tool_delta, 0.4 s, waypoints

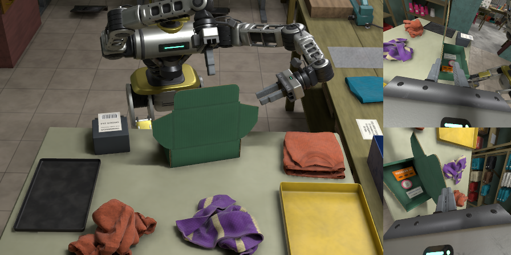R 60 787 1419, 14 79 -59, 18 -61 -77, 0. L 224 899 1448, -91 37 -19, -20 2 98, 30. Base. Camera 1916, 0 57 82, 100 0 0

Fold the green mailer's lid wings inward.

R501515512499500500505 L498484494503504496500 B500500500
